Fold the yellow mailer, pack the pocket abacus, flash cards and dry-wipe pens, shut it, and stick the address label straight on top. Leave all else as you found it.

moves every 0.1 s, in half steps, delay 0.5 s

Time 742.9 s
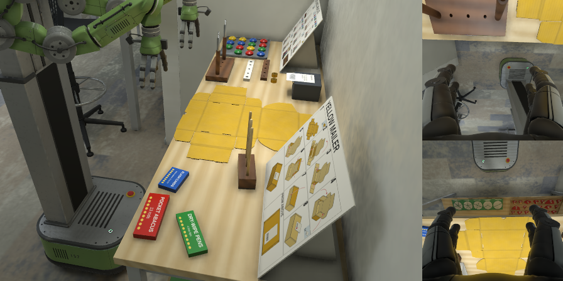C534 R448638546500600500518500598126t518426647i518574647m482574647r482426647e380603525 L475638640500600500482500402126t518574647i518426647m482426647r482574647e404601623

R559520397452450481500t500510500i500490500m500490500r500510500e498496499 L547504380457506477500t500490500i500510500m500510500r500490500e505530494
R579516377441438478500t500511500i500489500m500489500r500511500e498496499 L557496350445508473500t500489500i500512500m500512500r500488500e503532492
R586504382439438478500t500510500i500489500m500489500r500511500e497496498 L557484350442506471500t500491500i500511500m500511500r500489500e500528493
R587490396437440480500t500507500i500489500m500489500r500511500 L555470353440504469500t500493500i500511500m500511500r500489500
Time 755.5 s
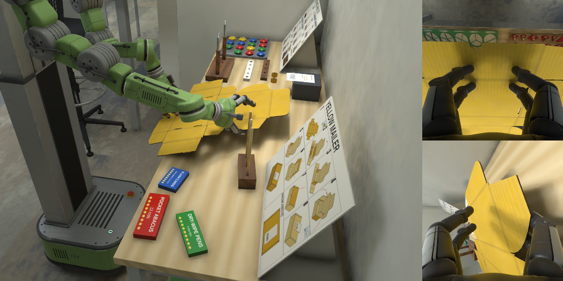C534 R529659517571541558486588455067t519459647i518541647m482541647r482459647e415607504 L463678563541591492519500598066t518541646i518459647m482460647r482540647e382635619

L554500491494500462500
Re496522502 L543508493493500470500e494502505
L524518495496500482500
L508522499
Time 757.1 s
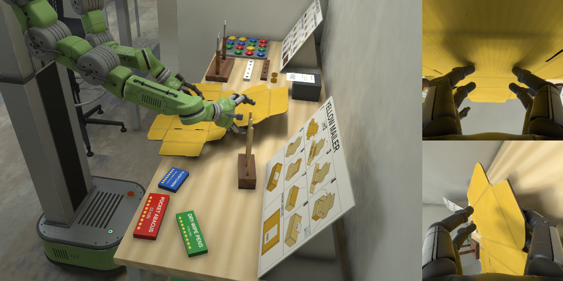C534 R529658518571539559488589456067t519459647i518541647m482544646r482459647e415610504 L484673558574566486518501598065t518542646i518461646m482460647r482540647e382636619

R472486507467462480500m500495500 Li500495501
R471482505469460478500i500499500 Lt502500500
R471482505469460478500
R469480504470460480500
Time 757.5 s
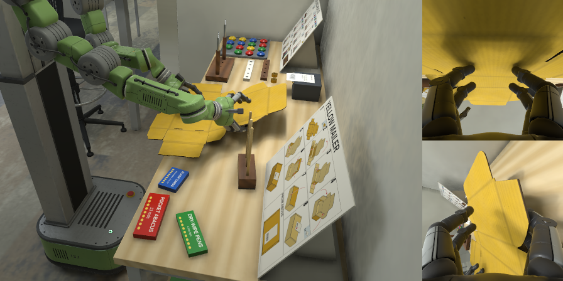C534 R525658519563543564507579439067t519459647i518541647m482542647r482459647e416609503 L484674558574566486518501598064t518541647i518460647m482460647r482540647e381636619

R466480504470460480500 Li500494501
R465480503471460478500i500498500
R462482501471460478500 Lt501500500
R457482500473460477500m500498499 Li500494500
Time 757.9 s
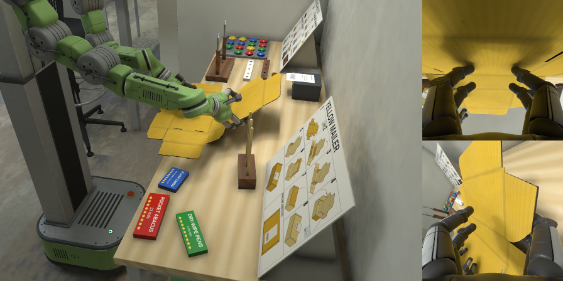C534 R519655520552550570537560429067t519459647i518542646m482540647r482459647e415609502 L484674558574566486519501598064t518540647i518460647m482460647r482540647e381636619

R452482501474458475500i500496500m500499499 Li500493500
R447482500475458473500
R442484501475458473500i500494500
R434486500478458473500i500493500m500502500 L495518504500500500500
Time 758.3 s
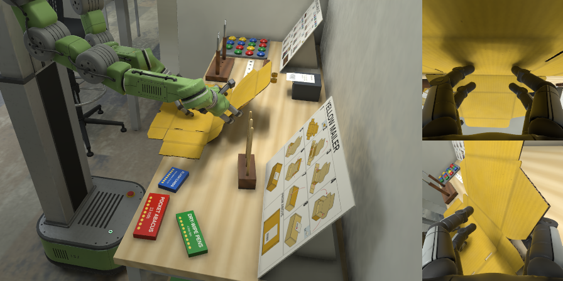C534 R511651520540557571565537433068t519459647i518543646m482539647r482459647e414608503 L484674558574566486519500598064t519541647i518460647m482460647r482540647e381636619

R427492500478458473500 L493518502501502496500i500492501
R422500503477460470500i500493501 L493518502499502492500
R418512508478466466500 L492518504499500492500
R417524510481472463500i500494500m500501501 L492518504499500492500
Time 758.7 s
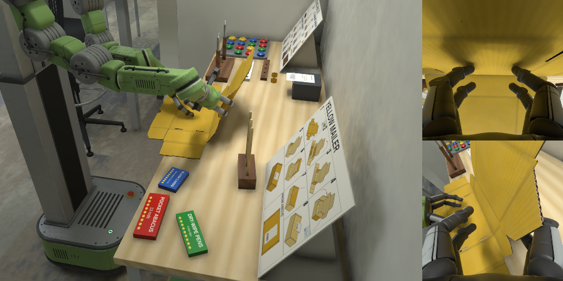C534 R498647519531564570588507454069t519459647i518544646m482538646r482459647e408609504 L484674558574566486518500598064t519541647i518460646m482460647r482540647e381636619

R418534508480474460500 L493518502499500492500t500501500
R424542507479474461500 L493518502500500493500i500492500
R430550507478476463500i500497500
R445546503483480469500
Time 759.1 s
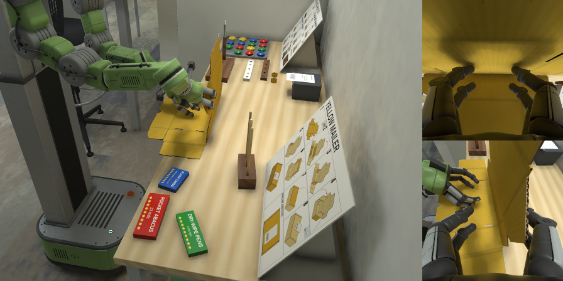C534 R484648519529569567596483476066t519459647i518541647m482540646r482459647e396614508 L484674559578561485518500598064t519540647i518460647m482460647r482540647e380637621

R470526503491490483500 Lt501501500
Ri500498500 Li500491501
Ri500499499
hold
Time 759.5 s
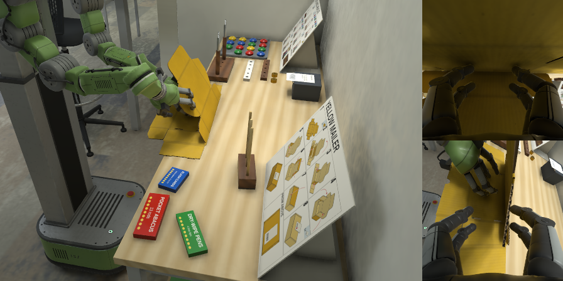C534 R467657521539569561587451500064t519459647i518539647m482541647r482459647e376622515 L483674559581556485518501598065t518541646i518460646m482460647r482540647e378637623

hold
Ri500499500
R501502498i500499500 Li500490501
R501504498i500500499
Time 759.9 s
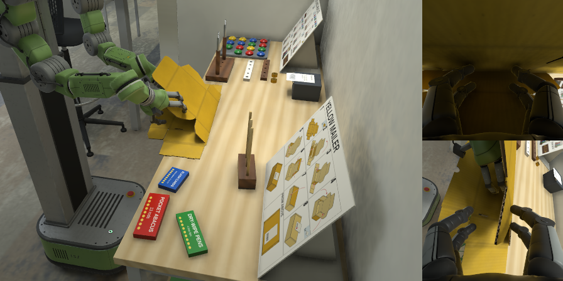C534 R465659521541569560585447503064t519459647i518539647m482541647r482459647e371624517 L483674559581556485518501598065t518541646i518460646m482460647r482540647e378637623

Ri500501500
Li500489500
hold
R506498499500500503500
R536476500511506519500
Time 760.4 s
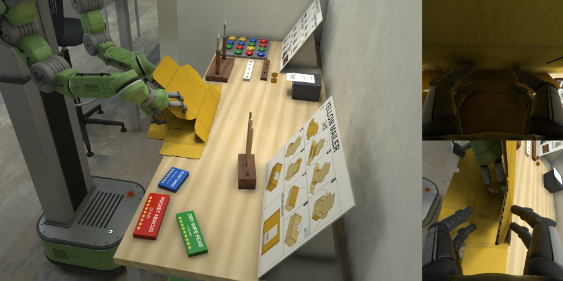C534 R465659521541569560585447503065t519459647i518540646m482541647r482459647e372624517 L483674559581556484518501598065t518541646i518460647m482460647r482540647e378637623

R571452499522512537500
R596444496525522549500i500498501 Lt501502501
R604454496525530552500
R606470500527538551500e614450464
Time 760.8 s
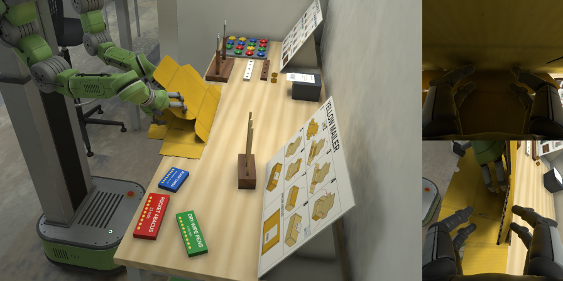C534 R465659521541569560585447503067t519459647i518542646m482541647r482459647e372624517 L483674559581556484518501598065t518541646i518460647m482460647r482540647e378637623

R605484505526544548500i500499500e599460473
R599500505526548545500
R585508504524550538500
R543488477516536522500i500501500
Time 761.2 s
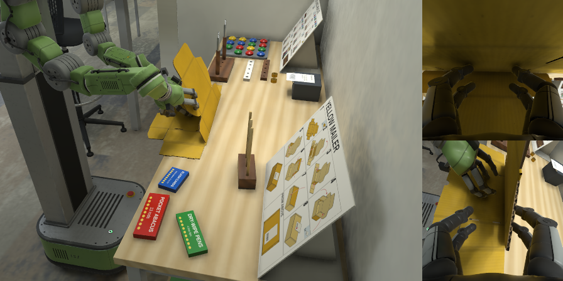C534 R483650520527568568596478483066t519459647i518541647m482541647r482459647e395614508 L483674559581556485518500598067t518541647i518458646m482460647r482540647e378637623

R499458446507516508500 Li500492501
R473440427 Lt501502500
R466438426 L495514504
R462448438495494496500 L478494516502500514500
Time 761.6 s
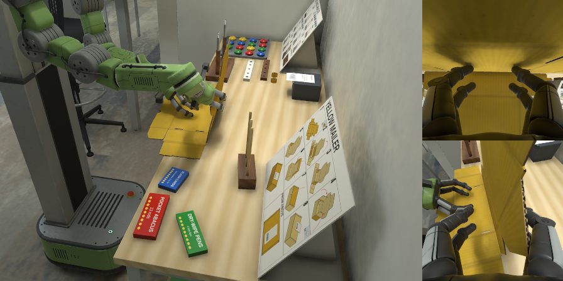C534 R503648521527563572587516453065t519459647i518540647m482541647r482459647e414606503 L483674559581557485518500598067t518541647i518458646m482460647r482540647e378638623

R458462456489486494500 L455468529505498529500
R461478478480474490500 L440446535506496535500t500501500i500500499
R467492497470464487500 L436442537504494534500t499499500i500506500
R470502513465458483500 L450462530495482526500i500507500
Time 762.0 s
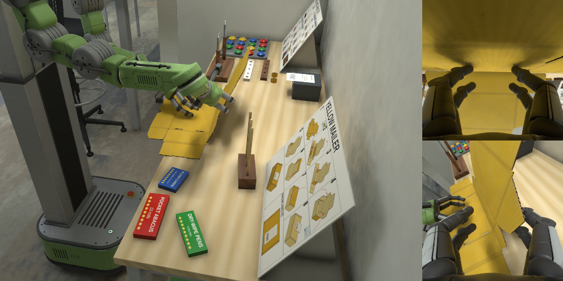C534 R501637508531562572583520447066t519459647i518541647m482541647r482459647e412601497 L483674559581557485518500598067t519541647i518458647m482460647r482540647e378638623

R473508519465458483500 L469480517484470518500i500505500
R473514519465458483500 L481492511477462513500
R471516521465458486500 L486496509476462512500
R470516523465458486500 L484496508476462509500
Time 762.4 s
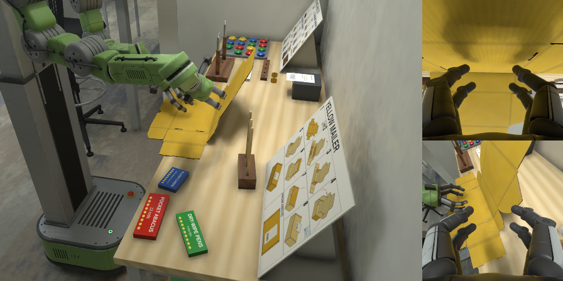C534 R493633502524570567591508460066t519459647i518541647m482541647r482459647e410598496 L472666565567573489516501599072t519542647i518454647m482460647r482540647e376635625

R469514524467458484500 L483496509476462509500
R472514527467458484500 L480496510476460509500
R477514527467458484500 L481498511477460510500
R480518530467458484500 L483498509476462509500
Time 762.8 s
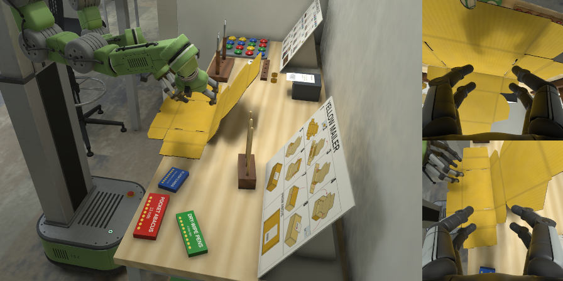C534 R488635505516582555598491485066t519459647i518541647m482541647r482459647e409600502 L468663568562578493494514599067t518542647i518458647m482460647r482540647e376634625

R483520532470456487500 L484500508476462509500
R490522540476452492500 L484500508476462509500
R498526546481448498500 L484500508476462509500
R504526551483446499500 L484502508476462509500
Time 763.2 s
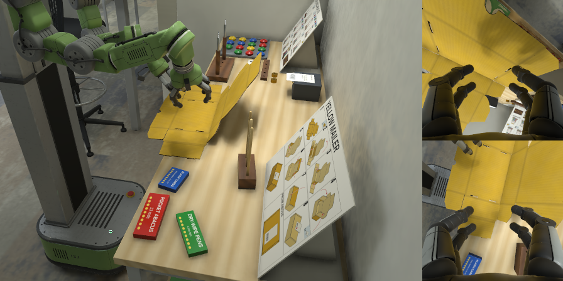C534 R482639510512592537596480519066t519459647i518541647m482541647r482459647e404604509 L464662570558581496466529589067t518541647i518458647m482460647r482540647e376633625

R509526554484446501500e518500526 L486504509476462509500
R512526557484448501500e519502527 L486504509476462509500
R512526557486448499500 L487504507476462509500
R511530554484446498500 L488506506476462509500
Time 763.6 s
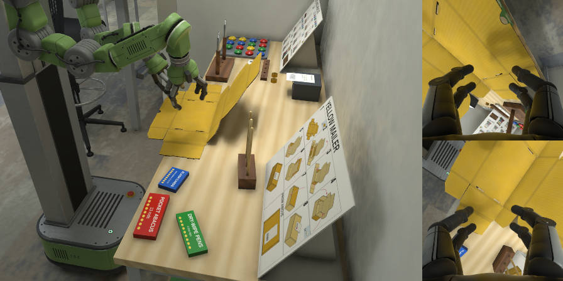C534 R480643517510597522582480553066t519459647i518541647m482541647r482459647e403609515 L461662571554584496441541570067t518541647i518458647m482460647r482540647e375632626

R511528551484446498500 L488508506476462509500
R509540544486454499500 L484528508482472507500
R508552539488462499500 L480550510489484504500
R503572525494478498500 L485572506
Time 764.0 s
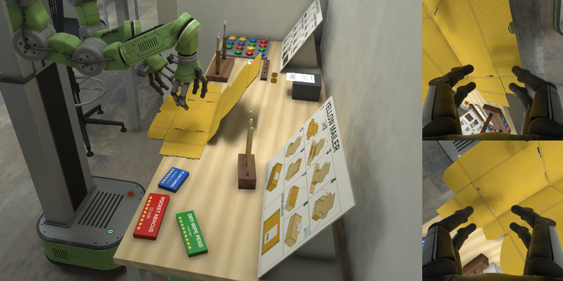C534 R482650528502599512555489583066t519459647i518541647m482541647r482459647e407610521 L458663573549587496422546542067t518541647i518458647m482460647r482540647e373631627

R500588513498492499500 L492580501497498500500
R499582502 L496556499
R498564499 L498522499
R497550498 L511502499
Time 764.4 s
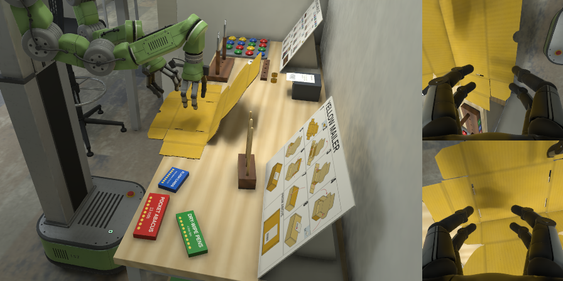C534 R485659538500600501519500598066t519459647i518541647m482541647r482459647e411614527 L455669575545589493412546515067t518541647i518458647m482460647r482540647e370630629

R497540498 L524498495
R495532496 L532498494
L532500494
Rm500501500 L526500495
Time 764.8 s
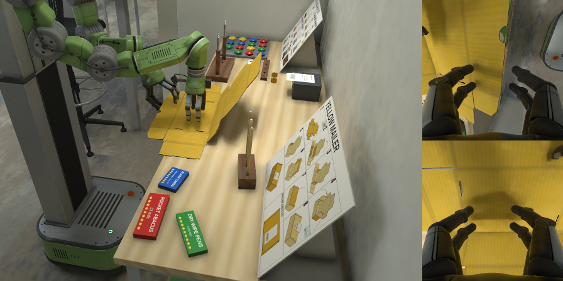C534 R485674540499600499514501599066t519459647i518541647m482541647r482459647e410620528 L454681575545589493412545513067t518541647i518458647m482460647r482540647e369631631

Ri500501501
hold
hold
Rr500500501
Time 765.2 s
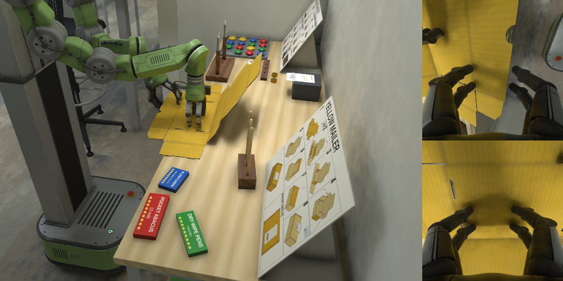C534 R485677541502600501514499599066t519459646i518540646m482540646r482459646e410621528 L458681574545589493412546513067t518541647i518458647m482460647r482540647e372632627

Ri500501502m500501501 Lt500499500
L506502499
Ri500502502r500500502 L508504499t500498499
hold
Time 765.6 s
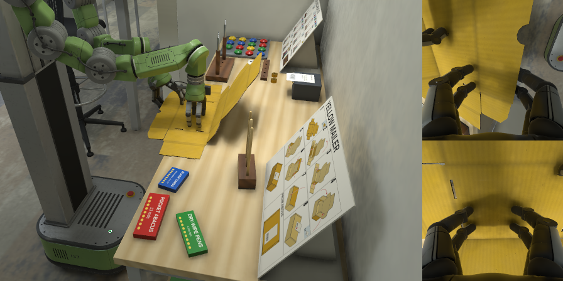C534 R485677541501600500514499599066t519459646i518541646m482541646r482459646e410621528 L460681574545589493412546513067t518542647i518458647m482460647r482540647e372633626

Rm500502501 L507502498
Ri500502502
hold
R495532496
L506484502496500505500
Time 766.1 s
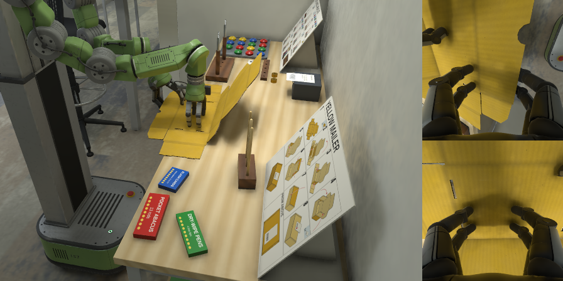C534 R485677540501600500514499599066t519459647i518541646m482541646r482459646e410621528 L460681574545589493412546513067t518541646i518458647m482460647r482540647e373633626

L508462509490500510500t500498501
L515452514485500516500
L526454512480502523500
Ri500503502 L537460511475504526500t500495500
L544466511473504529500t500494500
Ri500502502m500502500 L549470505475506529500t500493500
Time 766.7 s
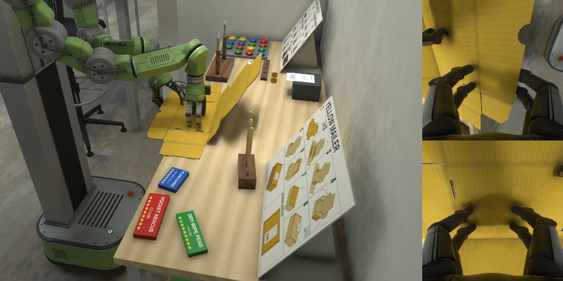C534 R485677540502600501514499599066t519459647i518541646m482541647r482459646e410621528 L461679574544590491411544513067t518542646i518458647m482460647r482540647e373632625

L551472496478506529500t500492499
L555476487485508526500
Rm500501500r500498501 L560480481491508526500t500493499
L559482475497508520500
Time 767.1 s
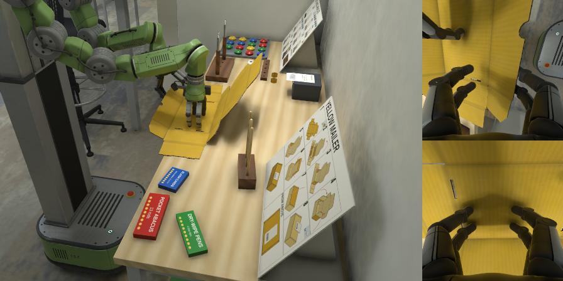C534 R486677540502600501515499599067t519459647i518541647m482541647r482460647e410621528 L466669577526593474405529508070t519544647i518458647m482460647r482541647e380631619

L559488472500504513500
L559500479t500494499
Rm500500499 L557514488
L541518496r500496500
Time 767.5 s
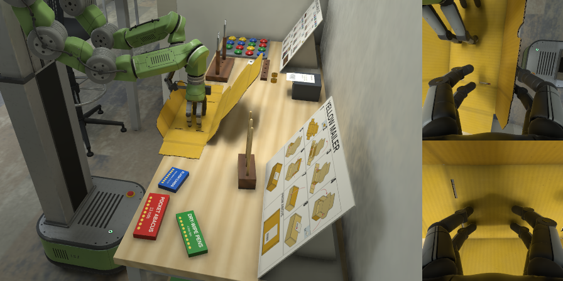C534 R486677540502600501515499599067t519459647i518541647m482542647r482460647e410621528 L474665575510592463402514510067t518542647i518458647m482460647r482541647e399626614

Rm500499500 L521510499t500499500r500493500
Lr500491499
Lt500503501r500489499
Rr500498502 Lt500504501r500488499
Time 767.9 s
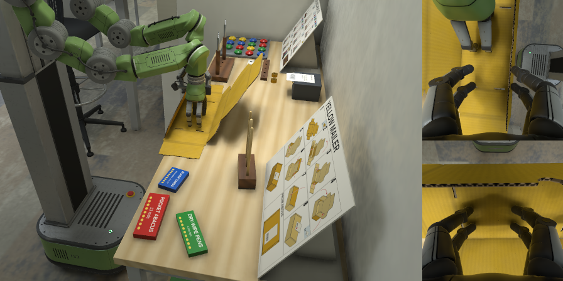C534 R486677541501600501515499599066t519459647i518541647m482542647r482459646e410621528 L485664571501593462401506513064t518538646i518458647m482460647r482545647e413622611

Re493506500 L481496505498502499500r500488500e481512505
L450486512500502497500t500502500r500487500e450516512
L430494522500500490500e414526520
L424512530497494480500
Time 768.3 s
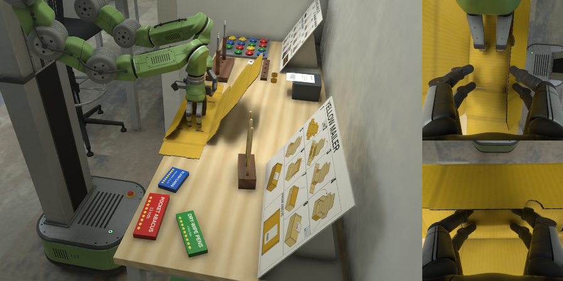C534 R486677541501600501515499599066t519459647i518541647m482541647r482459646e410621528 L488666570501593462401506512063t518537646i518458647m482460647r482547646e415622610

L433528532504492478500
L452532526515494481500r500500499
L482530537519500495500r500505500
L508524559519506515500r500507501
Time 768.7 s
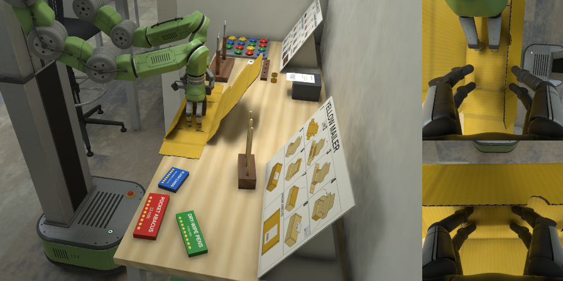C534 R486677541501600501515499599066t519459647i518541647m482541647r482459647e410620528 L482663572503592462401508513066t518541647i518458647m482460647r482538646e405625613

Rr500497501 L524520574517508528500r500506501
L529518577516508532500
L519514557512506524500
L511506526
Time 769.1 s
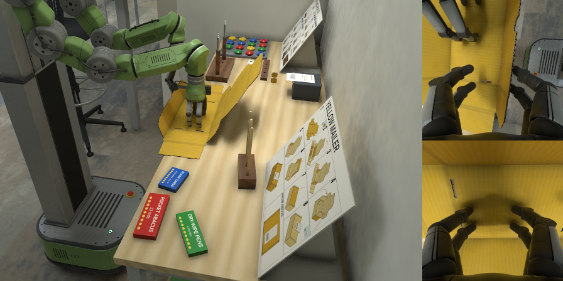C534 R486677541502600500515499599066t519459647i518541647m482541647r482459647e410620528 L470669580518593469403522510066t518541647i518458647m482460647r482535646e387630616

L503502502503500502500
Ri500504501 L501500498
hold
L519500502
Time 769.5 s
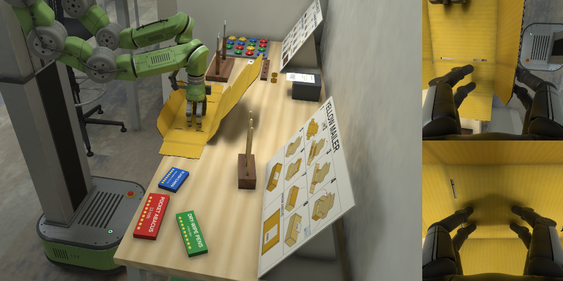C534 R486677541501600501515499599066t519459647i518541647m482541647r482459647e410620528 L474673594499597477401503516066t518541647i518458647m482460647r482541647e400626616

Ri500503502 L544498506
L557494498
L558490484
L551488466
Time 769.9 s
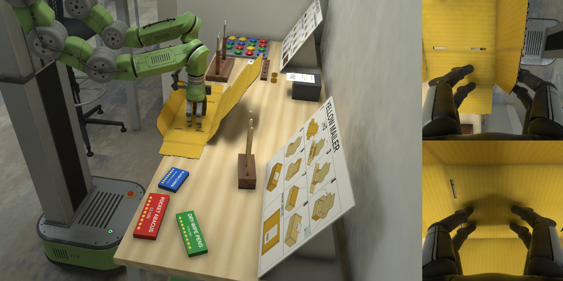C534 R486677541501600501515499599066t519459647i518541646m482541647r482459646e410620528 L474673596497598479401500517066t518541647i518458647m482460647r482541647e401626616

L539488452
Ri500504502 L523490444
L506494439t500497500
Re494506501 L491500440e496508482
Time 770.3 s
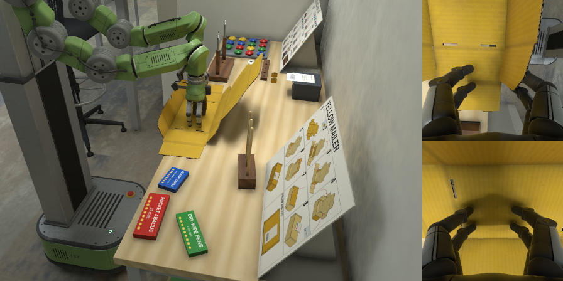C534 R486677541501600500515499599066t519459647i518541646m482541647r482459646e410620528 L483672596496598479401500517068t518542647i518458647m482460647r482541647e411624615

L479506446
L491506486
L517498541
Rm500499500 L528498579502500501500
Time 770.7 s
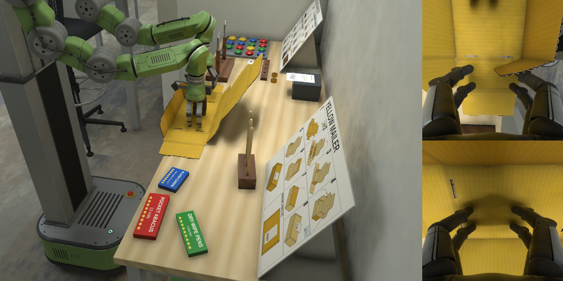C534 R486677541501600501515499599066t519459647i518541646m482541647r482459646e410620528 L488670585497598480401500517067t518542647i518458647m482460647r482541647e416621611

L521500591506500499500t501501500
L526504585512500497500t500501500
L541502574520500497500t500501500
Ri500504502r500497502 L564504554522500497500t500501500
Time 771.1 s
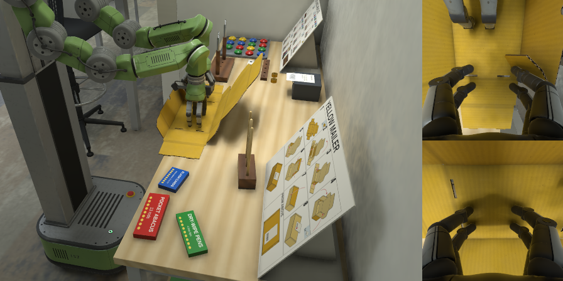C534 R486677541501600501515499599067t519459647i518541646m482541647r482459646e410620528 L486670580497598480401500517065t518539647i518458647m482460647r482541647e415622611

L581506532520500497500
L590508508514500498500
L592510492507500498500
L563510470494500498500
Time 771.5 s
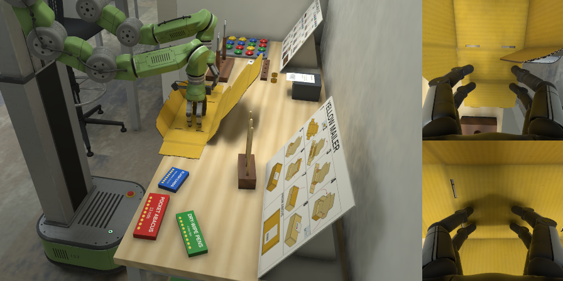C534 R486677541501600501515499599066t519459647i518541646m482541647r482459646e410620528 L492670599498599485401501517065t519540647i518458647m482460647r482541647e419621615

L520508447482500501500
Re494518498 L483506444476500502500e498498496
Rm500501500 L462502454479500501500
Rr500496501 L448500473486500502500
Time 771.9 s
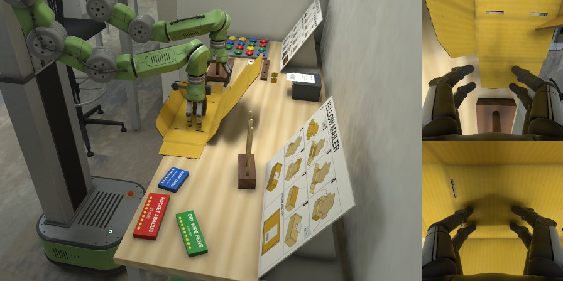C534 R486677541501600500515499599066t519459647i518541646m482541647r482459647e410620528 L508671605498600496401499517066t519541647i518458647m482460647r482541647e435615613

L440496487
L438492485497500500500i500501500
L441490472
L454490455i500503500
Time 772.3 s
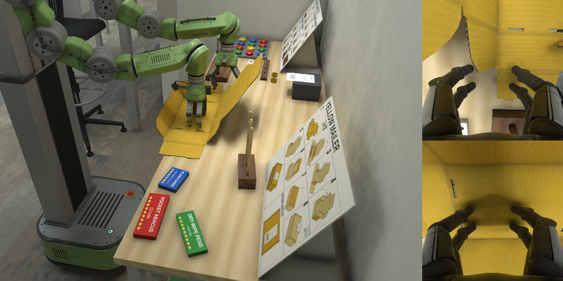C534 R486677541501600500515499599066t519459647i518541646m482541647r482459647e410621528 L511672596497599484401500517066t519541647i518458647m482460647r482541647e435614613

Ri500505502 L465496440i500504499
L481506433t500509501
L498514430t500514502
L506514449t499515501
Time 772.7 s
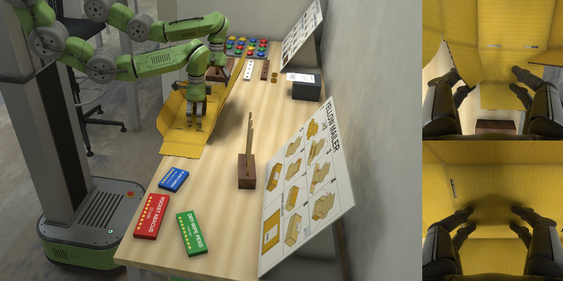C534 R486677541501600501515499599066t519459647i518541646m482541647r482459646e410621528 L497670591498598479401501516065t519538646i518457647m482460647r482541647e423618613

L508506476t499510500
hold
Rr500496502 Lt501500500i500502501m500503500r500497500
L501502498t500491500i500510500m500511499r500488499
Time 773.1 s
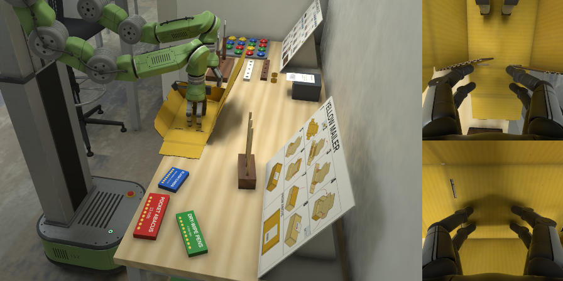C534 R486677541501600501515499599066t519459647i518541646m482541647r482459646e410621528 L493670578497598479401500516061t519538647i518461646m482460647r482541647e421618609

Lt500483498i500519497m500521496r500479496
Lt500480497i500520495m500521495r500478495
L501502498t500500501i500493501m500494501r500506501
Lt500511502i500479503m500482503r500518503
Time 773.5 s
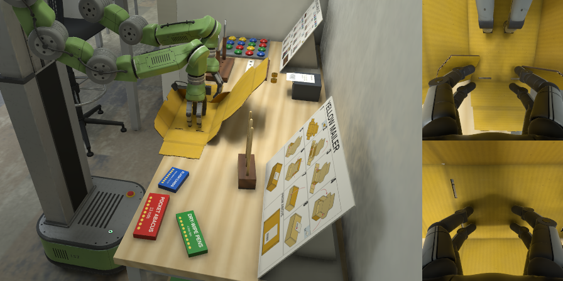C534 R486677541501600501515499599066t519459647i518541646m482541647r482459646e410621528 L493670576497598479401500517069t518546647i518461646m482460647r482541647e422618608

L501502498i500474503m500481503r500521503
Li500480501r500513501
Li500487500r500508500
Rr500495501
